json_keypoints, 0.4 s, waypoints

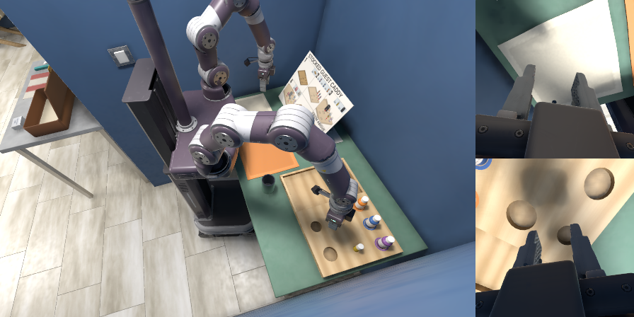R 489 -375 135, 14 -8 -99, -58 -82 -1, 39. L 288 328 180, 0 1 -100, -34 -94 -1, 48. Base. Camera 194 -629 973, -5 54 -84, 100 -1 -7
{"right": {"points": [472.7, -364.9, 253.8, 506.4, -350.5, 135.8, 472.5, -398.8, 135.0]}, "left": {"points": [287.9, 326.7, 300.4, 276.0, 295.9, 180.1, 299.2, 359.9, 180.7]}, "base": [0.0, 0.0, 0.000]}

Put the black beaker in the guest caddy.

{"right": {"points": [388.7, -285.5, 264.8, 426.5, -260.7, 145.8, 367.5, -321.9, 144.6]}, "left": {"points": [287.8, 327.0, 300.4, 276.0, 296.2, 180.1, 299.3, 360.2, 180.7]}}
